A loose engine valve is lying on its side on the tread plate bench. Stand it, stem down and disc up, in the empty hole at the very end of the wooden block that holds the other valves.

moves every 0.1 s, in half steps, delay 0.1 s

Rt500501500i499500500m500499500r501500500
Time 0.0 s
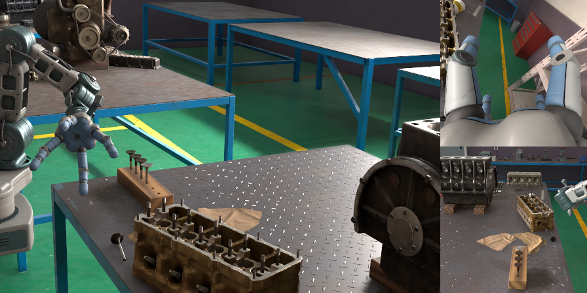C517 R419623608511530405402518494161t500407658i593500658m500593658r407500658e364570687

R510506507503500497500t500512500i488500500m500488500r512500500
R524518517506502493500
R538536528511502491500t500511500i489500500m500489500r511500500
R547554532515502486500t500510499i490500499m500490499r510500499
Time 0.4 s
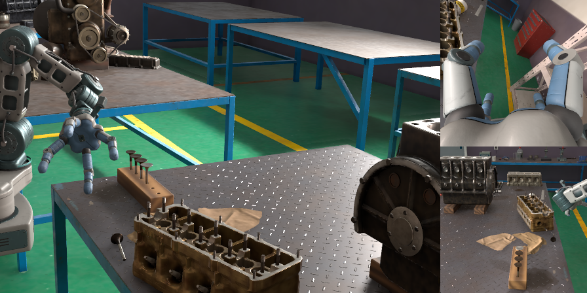C517 R424627611512533406403522496144t500419658i582500658m500582658r418500658e368570688

R550570536521504485500t500511500i489500500m500489500r510500500
R552578536529504486500t500511500i489500500m500489500r511500500
R547580532535504487500t500512500i489500500m500489500r511500500
R538574526537506488500t500511500i489500500m500489500r511500500
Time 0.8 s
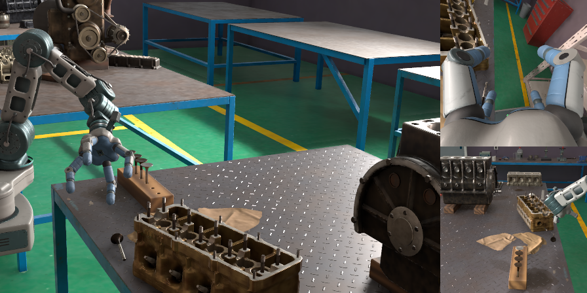C517 R433642618513547412405532503122t500430658i571500658m500571658r428500658e376572688

R534568520538506490500t500511500i489500500m500489500r511500500
R530564513537506494500t500512500i489500500m500489500r511500500
R524562509538506497500t500512500i489500500m500489500r511500500
R521560506538506497500t500512500i488500500m500489500r511500500
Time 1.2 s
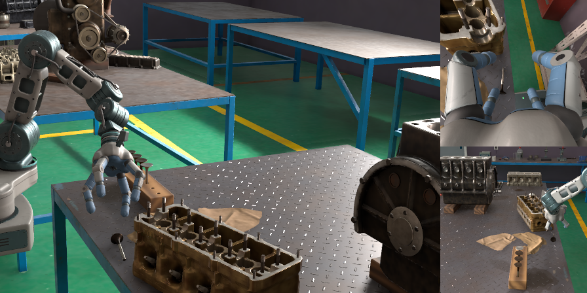C517 R440657622512567427408535517096t500444658i559500658m500559658r441500658e381573686

R518554501537506496500t500512500i488500500m500488500r512500500
R515550498532506497500t500512500i488500500m500488500r512500500
R511544497521504498500t500513500i487500500m500487500r513500500
R507540498511502499500t500513500i487500500m500487500r513500500
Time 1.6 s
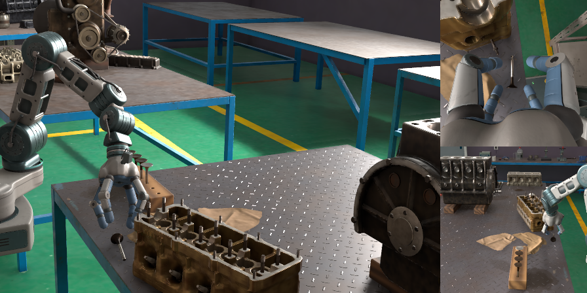C517 R444669623510583445410531530068t500459658i546500658m500546658r454500658e385573681

R504528499t500513500i487500500m500487500r513500500
R502516499t500511500i487500500m500487500r513500500
R501504498t500506499i488500499m500487499r513500499
Rt500505498i493500497m500493497r507500497
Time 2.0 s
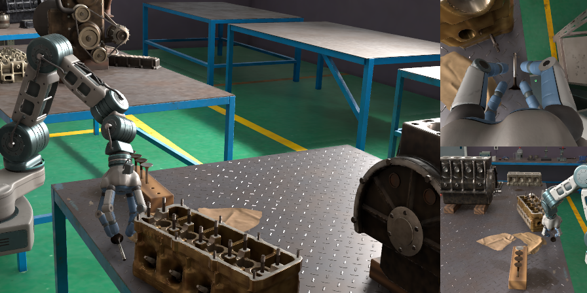C517 R445674623510584447410530531035t500475658i529500658m500529658r471500658e389574679

Rt500513494i482500492m500482492r518500492
Rt500503499i495500498m500495498r505500498
Rt500506498i488500496m500488496r512500496
R499502498t500508496i485500493m500485493r515500493
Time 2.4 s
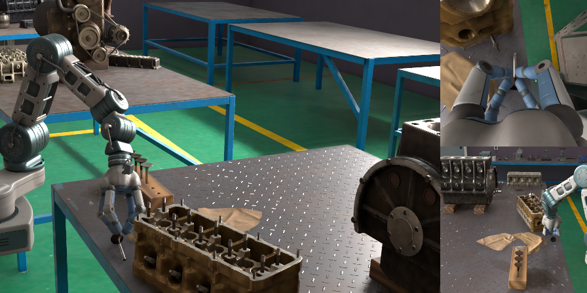C517 R444674623510584447410530531017t500482655i518500654m500518654r482500654e389574679

R497506495t500498501i503500502m500503502r497500502
R496508493t500492504i510500506m500510506r490500506
R496508491m500512506
R496508493
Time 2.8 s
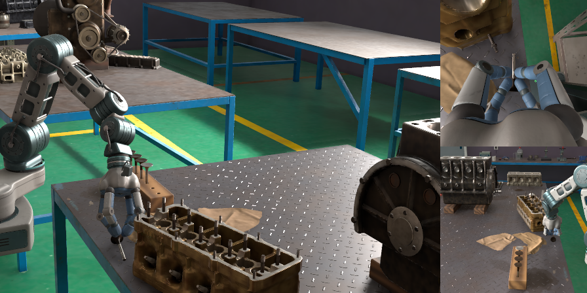C517 R444675621510584447410530531024t500478657i521500656m500521656r479500657e390574678

R498508493501500502500i503500501r497500501
R497508495
R499510498
R498512499
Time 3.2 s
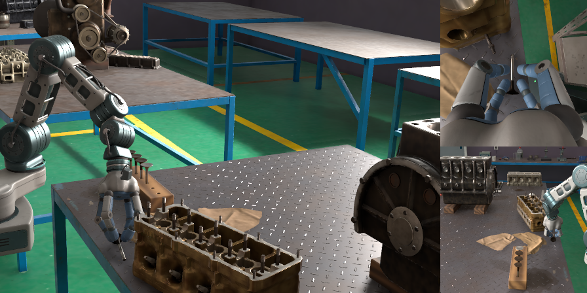C517 R443677620509585448410529531028t500477658i523500658m500523657r476500658e391574678

R500512500
R500512500
R500512500e502508501
R500512500e502510501
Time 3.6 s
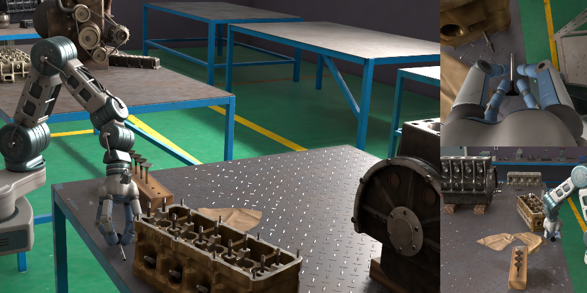C517 R443680620509585448410529531028t500477658i523500658m500523657r476500658e393575677

R500510500e502508501
R502510501e502508501
R500512500
R500498500
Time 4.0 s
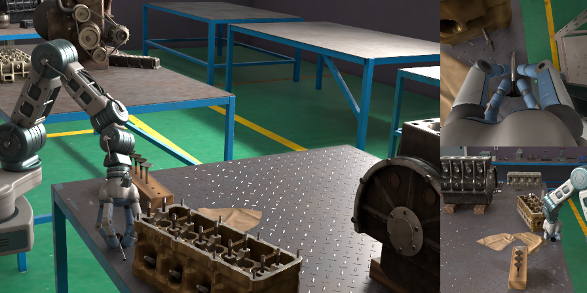C517 R443682621510585448410529531028t500477658i523500658m500523657r479500656e393577677

R499496498r496500502
Rr496500502
Rr499500501
Rr498500501
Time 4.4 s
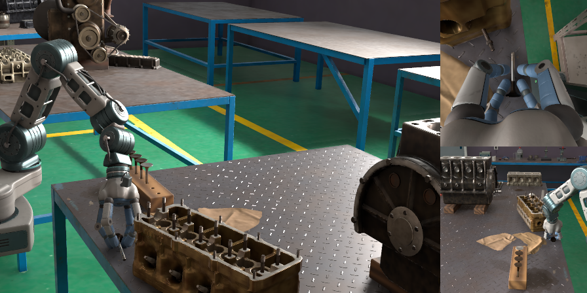C517 R443681620509585448410529531028t500477658i523500658m500523657r477500657e393577677

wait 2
R500502500t500505500i495500500m500496500r504500500
R500504500
R500506500t500505500i495500500m500496500r504500500
Rt500505500i495500500m500496500r504500500
R501504498t500505500i495500500m500496500r503500501
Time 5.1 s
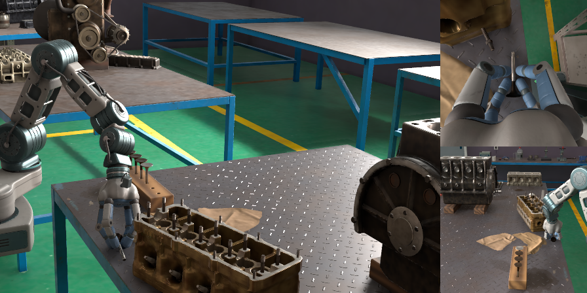C517 R443682620509585448410529531020t500481658i519500658m500520657r482500657e393577677

R501504498t500505500i495500500m500496500r503500501
Rt500505500i495500500m500501500r498500501
Rt500505500i495500500m500501500
Rt500505500i495500500
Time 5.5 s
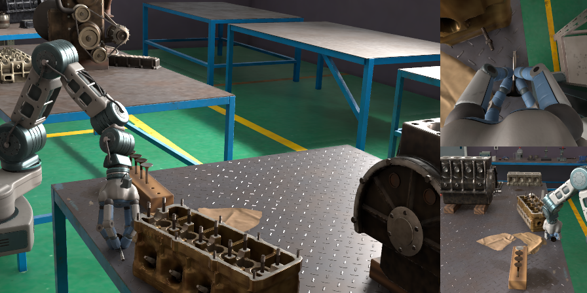C517 R443682620509585448410529531012t500488658i513500658m500518658r485500657e393577677

Rt500506500i494500500
Ri493500499r497500501
R500502500t500503498i495500497m500496498r503500499
Rt500505496i492500495m500491496r508500497
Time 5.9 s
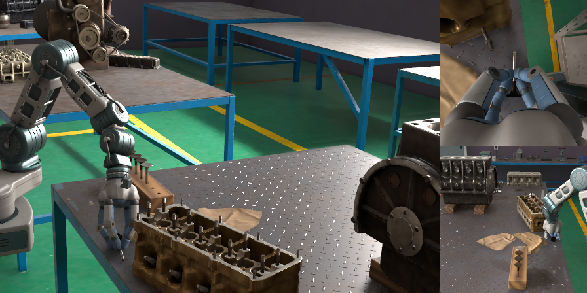C517 R443682620509585448410529531008t500492659i510500659m500519658r484500657e393577677

hold
Rr507500497
Rt500505497i491500495
R500500500t500506497i490500494m500491496r508500496
R499490502500496500500t500507496i489500493m500490495r510500495
R501476504497490503500t500506497i490500494m500491496r509500496
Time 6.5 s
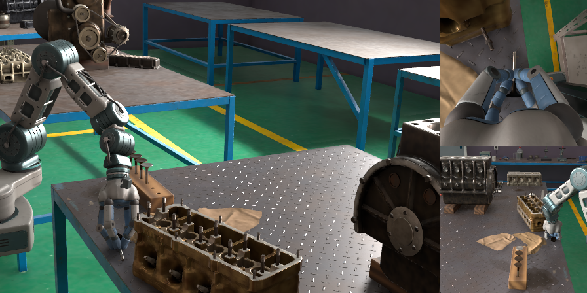C517 R443682620509585448409529531006t500492657i510500658m500517657r485500657e392577677

R503460511491470510500t500505497i491500495m500493497r507500496
R504448522486448519500
R504446535480428525500t500506497i489500495m500492497r508500496
R508448544473414529500i490500494m500490495r509500495
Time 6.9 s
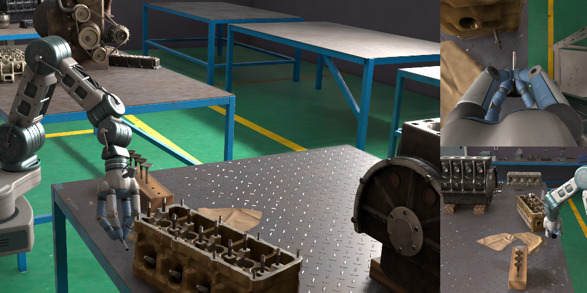C517 R444675623515582445403523509006t500492657i509500657m500517657r485500656e386574680

R508456550468410530500t500507496i488500493m500489495r511500495
R508462552466410532500
R510468551464410531500
R511474549462410531500r510500495
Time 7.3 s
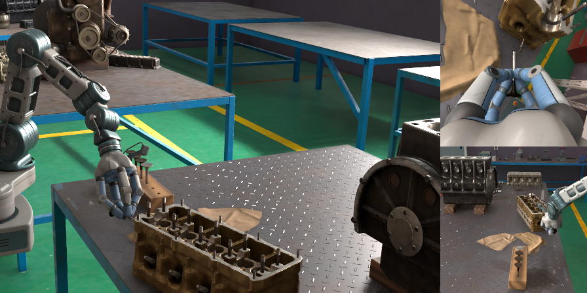C517 R446664634536574444421493439006t500492657i511500658m500517657r486500657e369571686

R509478548460412530500m499490495
R508480550459412527500m499490495
R510482551457412527500m499490495
R510482551455412524500m499490495
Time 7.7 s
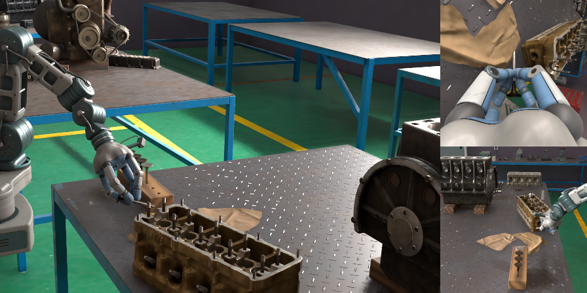C517 R449660644553569451469462413006t500492657i510500658m500517657r485500657e360570687

R511484549452412521500m499490495e454500493
R511486549450414521500m499490495
R508488550449414518500m499490495
R514490552449414516500m499490495
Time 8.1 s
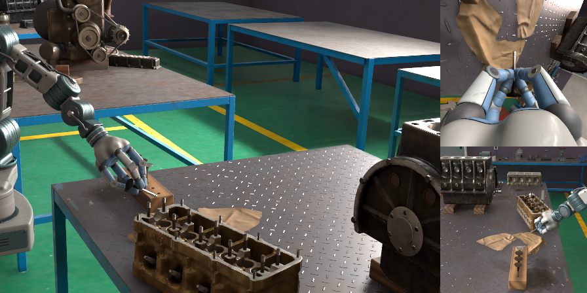C517 R451656657570565470537431438006t500492657i511500658m500517657r485500657e349570686

R512492551448412514500m499490495
R511490553447412511500m499490495
R515494556446414507500m499490495
R516496561445414503500m499490495
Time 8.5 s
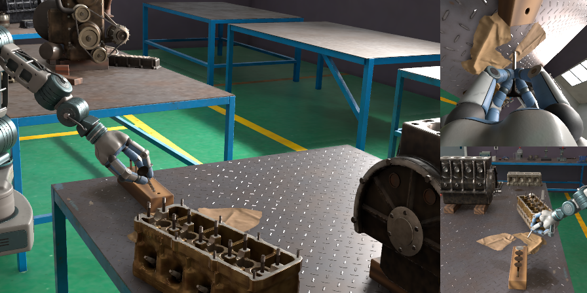C517 R455654669576565492565424501006t500492657i511500658m500517657r486500657e348570685

R516498565446412501500m499490495
R516502567448414499500m499490495
R514510565453424497500m499490495r511499494
R515516556462438493500m499490495r511499494
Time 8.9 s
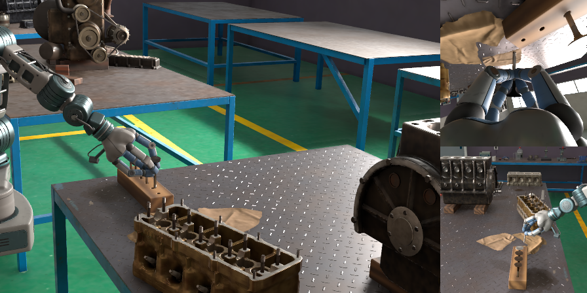C517 R458654683573566514544438565006t500492657i511500658m500517657r486500657e352571683

R511520541478460496500m499490495r511499494
R505520524490482497500m499490495r510499494
R502512509m499490495r510499494
R499506502m499490495r510499494
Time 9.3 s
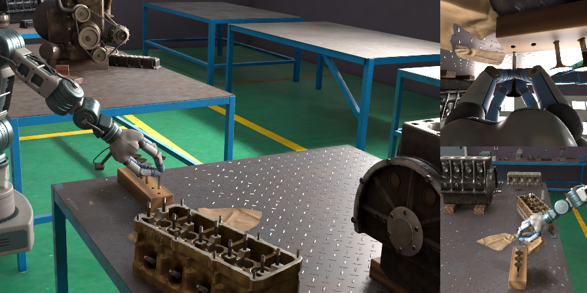C517 R460658691571567522523448582006t500492657i511500658m500517657r486500656e357572682

R500502500500500500500m499490495r510499495
R500500500m499490495r510499495
Rm499490495r510499495
Rm498490495r510499495
Rm498490495r510499495
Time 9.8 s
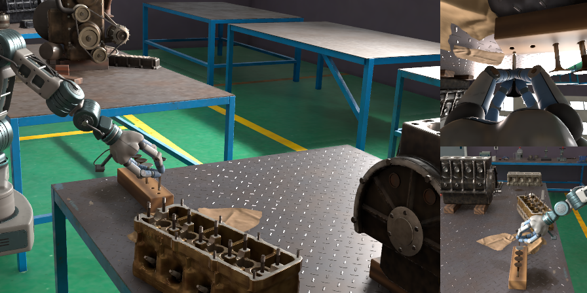C517 R460659691571567522523448582006t500492657i511500658m500517657r485500656e357572682

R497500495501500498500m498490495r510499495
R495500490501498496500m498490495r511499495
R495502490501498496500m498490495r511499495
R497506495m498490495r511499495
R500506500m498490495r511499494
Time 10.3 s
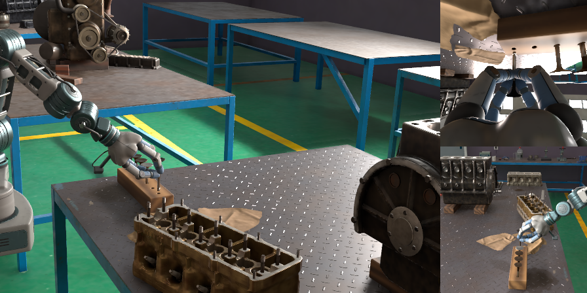C517 R459659690572565523522447582006t500492657i511500658m500517657r486500656e357572681

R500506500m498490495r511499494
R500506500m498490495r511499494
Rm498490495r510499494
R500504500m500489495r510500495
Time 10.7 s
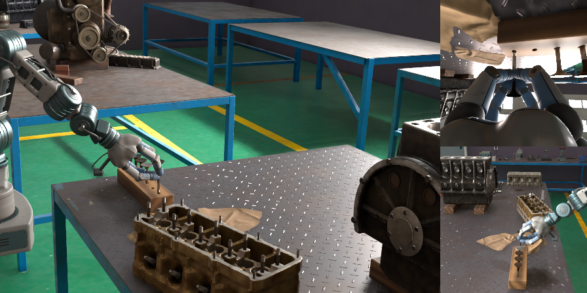C517 R459660690572565523521447582006t500492657i511500658m500516657r486500656e358572681

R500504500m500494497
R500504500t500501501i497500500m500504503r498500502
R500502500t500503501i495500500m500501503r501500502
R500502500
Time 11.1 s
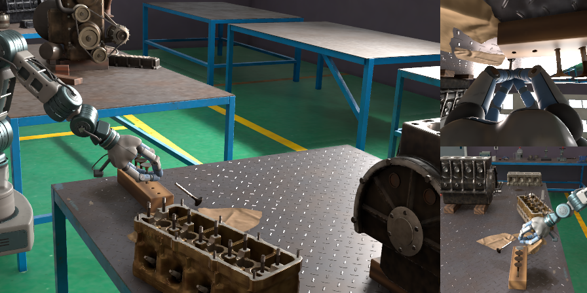C517 R459661690572565523521447582003t500491658i512500659m500513656r486500656e358572681

Rt500504499m500497501r504500500
R500498500t500494498i503500497m500502500r499500499
R500484500t500485499i515500497m500514500r487500499
R502468501t500482499i516500498m500515500r486500500
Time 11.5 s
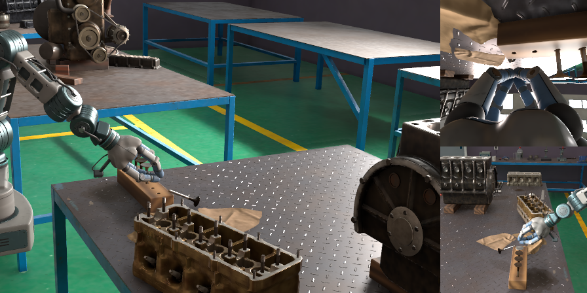C517 R459661690572565523521447582003t500490659i512500660m500513658r486500658e358572681

R506450502i513500499m500513500r488500500
R509438505t500493499
R510440507
R513448506
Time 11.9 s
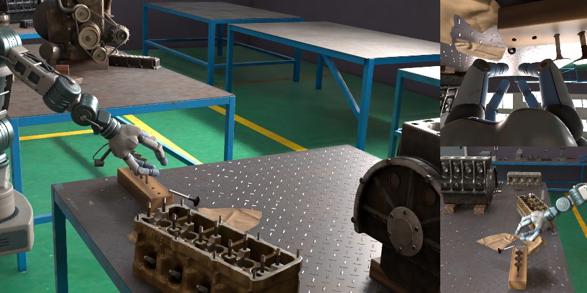C517 R460650690572565523521447582036t500472658i527500657m500527657r473500658e352571683

R512466503
R507480504
hold
R500496500
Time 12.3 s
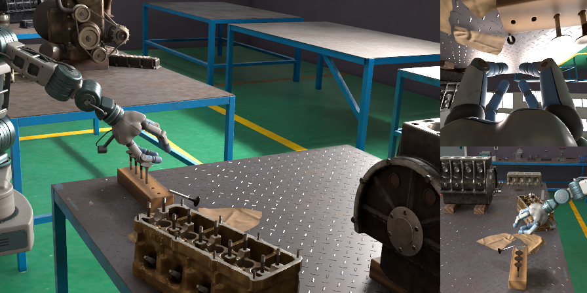C517 R462643691572565523522447582037t500472657i528500657m500528657r472500658e351570684

R501498498
hold
hold
hold
R512502503498500508500t500498500i503500500m500502500r497500500
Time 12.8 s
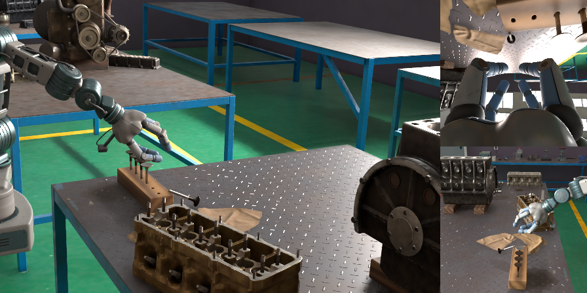C517 R462643691572565523521447582037t500472657i528500657m500528657r472500658e351570684

R527506506495500515500
R541512510492500521500t500498500m500502500
R545516511490500526500
R550524513491500531500
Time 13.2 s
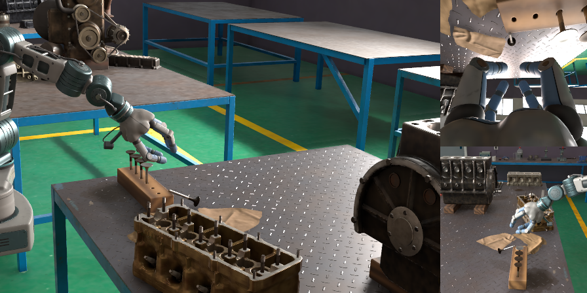C517 R468645693564574521527453584041t500470657i530500657m500530658r470500658e362571684

R553532511490498533500
R551536511489498532500
R547538512489500532500
R545544511489500532500
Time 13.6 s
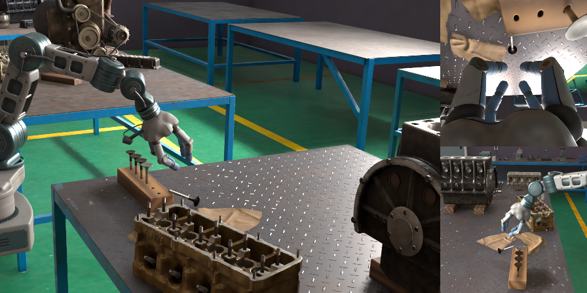C517 R478652695544589514536468587042t500470657i531500657m500530658r470500658e383576686

R541550510489500532500
R535552508490500533500
R529554508490500533500
R524550505489498530500
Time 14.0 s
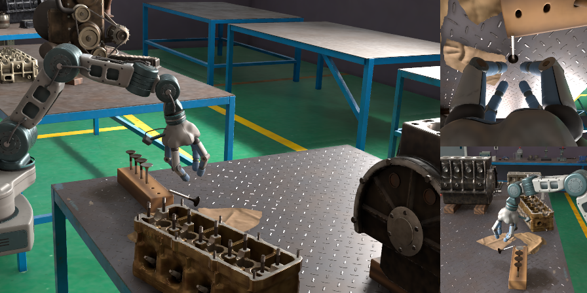C517 R485661696523597508542483589042t500470657i531500657m500530658r470500658e399582687

R517546505491498524500
R512540503496500513500e544536507
R508534500498500506500
R502520501
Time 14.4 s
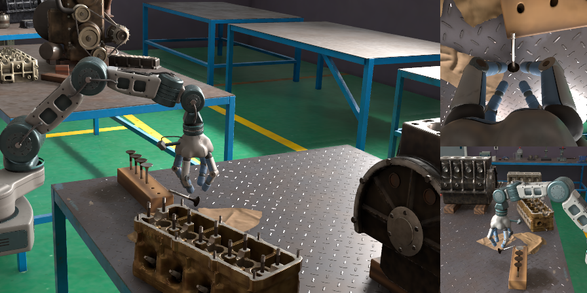C517 R488671697505600502543496590042t500470657i531500657m500530658r470500658e414591689

R502508501
R500502500
hold
hold
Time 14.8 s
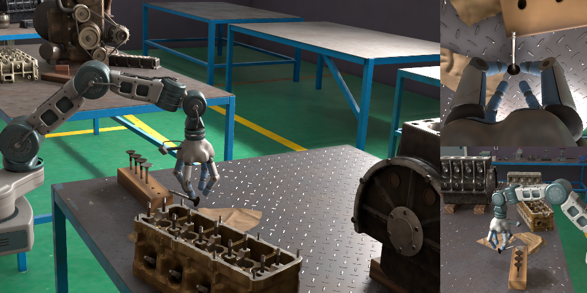C517 R489674697505600502543496590042t500470657i531500657m500530658r470500658e416593689

hold
R500510500
R500522500
R500528500
R500528500
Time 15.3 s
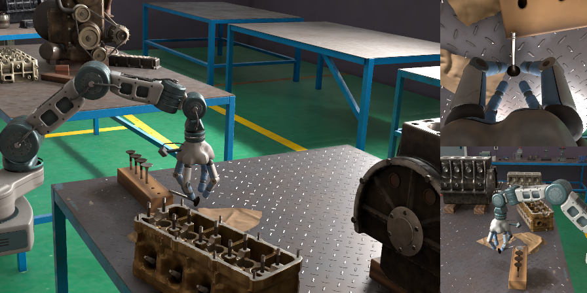C517 R489677697505600502543496590042t500470657i531500657m500530658r470500658e416593689

R500524500
R500516500
R500510500
R500506500
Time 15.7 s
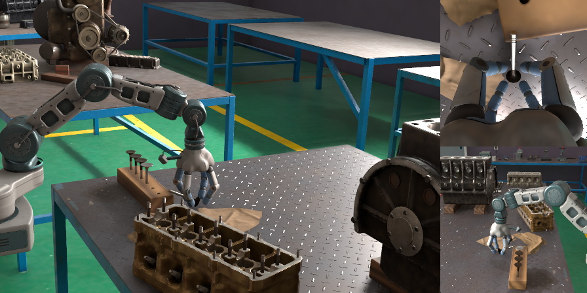C517 R489682697505600502543496590042t500470657i531500657m500530658r470500658e417595690

hold
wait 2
Rt500504500i495500500m500495500r505500500
hold
Rt500504500m500495500r505500500
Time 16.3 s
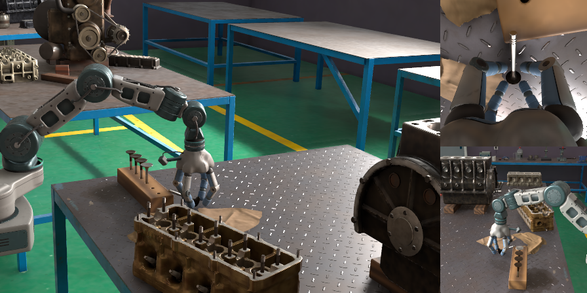C517 R489682697505600502543496590040t500470657i530500657m500530658r470500658e417595690

Rt500504500i495500500m500495500r505500500
Rt500504500i495500500m500495500r505500500
Rt500504500i495500500m500495500r505500500
Rt500505500i495500500m500495500r505500500
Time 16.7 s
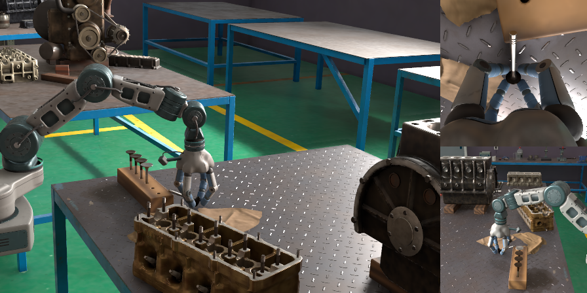C517 R489682697505600502543496590029t500476657i524500657m500523658r476500658e417595690

Rt500505500i495500500m500495500r505500500
Rt500505500i495500500m500495500r505500500
Rt500505500i495500500m500494500r505500500
Rt500502500i495500500m500494500r506500500
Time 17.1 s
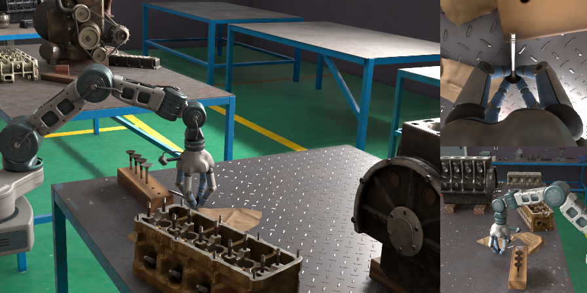C517 R489682697505600502543496590018t500481657i518500657m500518658r482500658e417595690

Rt500502499i497500498m500497498r503500498
Rt500504498i493500496m500493496r508500496
Rt500508496i488500493m500489493r511500493
Rm500488494r512500494
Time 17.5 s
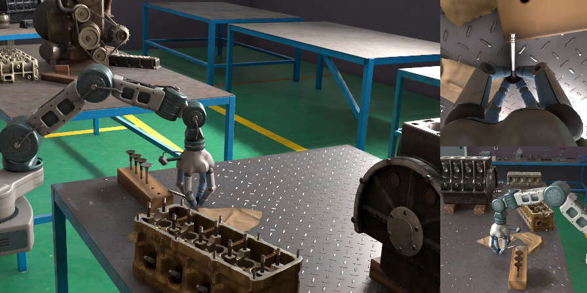C517 R489682697505600502543496590014t500483657i517500657m500516658r484500658e417595690

Rt500507496m500489494r511500494
R500502500r510500495
Rm500490495
hold
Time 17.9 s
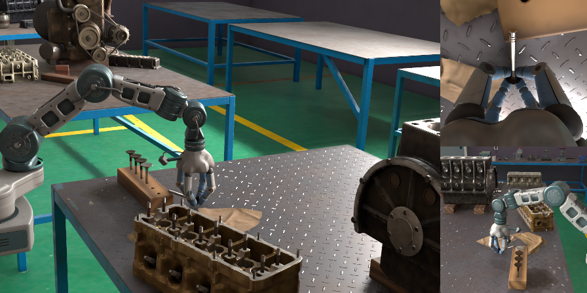C517 R489682697505600502543497590012t500483657i516500657m500514657r485500657e417595690

hold
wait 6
R499482498
R495462496
R484446491501504498500i489499494m501491495r509499495
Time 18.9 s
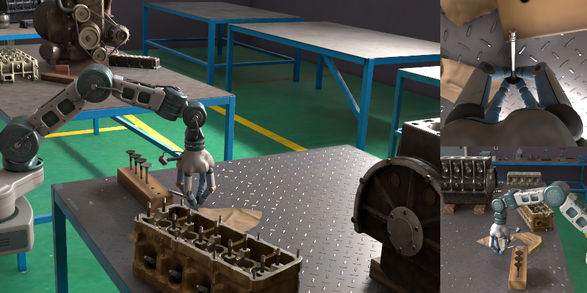C517 R489681697505600501543497590012t500483656i516500657m500514657r486500657e417595690

R473440486501510498500i489499494m501492496r507499496
R458442479496530493500i488499494m501493496r506499497
R447452474493550490500t500507497i488498494m501494497r506498497
R437462473491560487500i488498494m501494497r506498497
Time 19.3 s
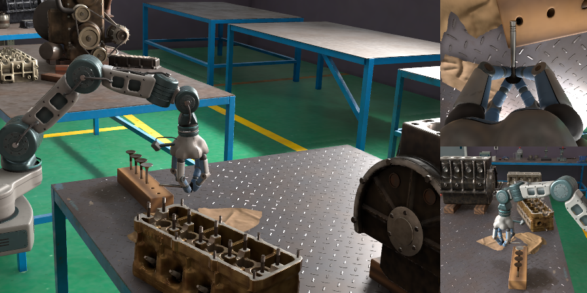C517 R484670694508600500552496585011t500483657i516500657m500513656r487500656e408587689

R436474469491564487500i488498494m502494497r506498497
R432482468489564486500i488498494m502494497r506498497
R430488467489564486500t500508496i488498494m502494497r506498497e428484512
R429496467489564486500i488498494m502494497r505498497e430490511
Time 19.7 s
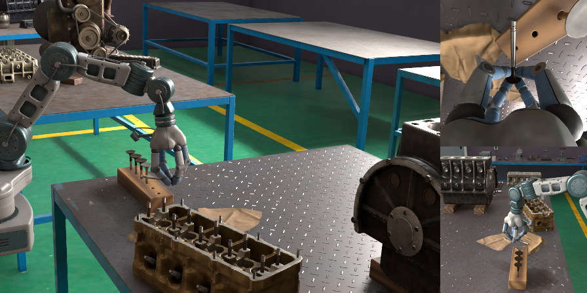C517 R470663688516598489584493554011t500483657i516500657m500513656r487500656e391580691

R431502465489564486500i488498493m502494497r505498497
R433508466489564486500i487498493m502494497r505498497
R433514466489564486500i487498493m502494497r505498497
R432518468489564486500i488497494m502495497r505497498
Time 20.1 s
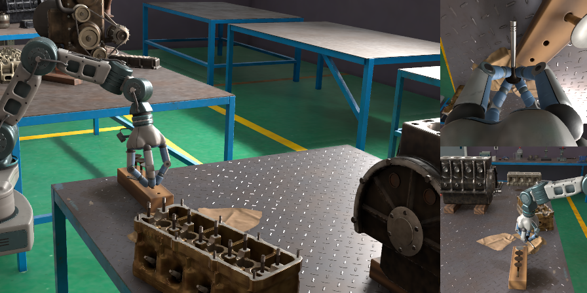C517 R454664679517595473599484506011t500483656i516500656m500513656r487500655e376577693

R436526471489564486500i488497494m502495497r505497498
R440536470491564487500i488497494m502495497r505497498
R445544474491560487500i487497494m502495498r505497498
R458548479493544490500i487497494m502495498r505497498
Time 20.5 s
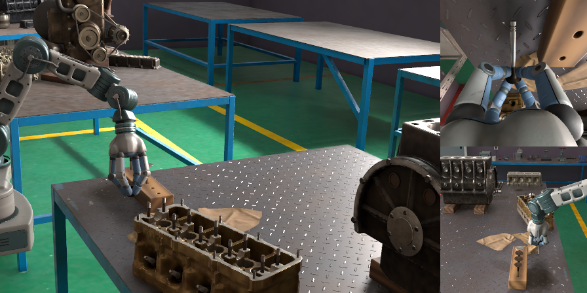C517 R440670672511591460589473462011t500483656i516500656m500513656r487500656e372578694

R473548486495526494500i487497493m502495498r505497498
R485538494i487497493m503495497r505497498
R494526498500502500500i487497493m503495497r504497498
R498512499i488497494m503495498r504497498
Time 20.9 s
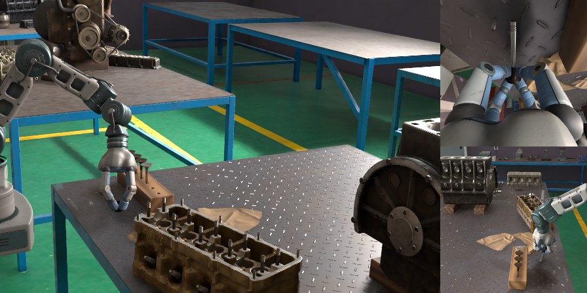C517 R435679670507589456580468449011t500483656i516500657m500513656r487500656e374580695

Ri488497493m503495498r504497498
Ri488497493m503495498r504497498
Ri487497493m503495498r504497498
R500500500i487497493m503496498r504497498
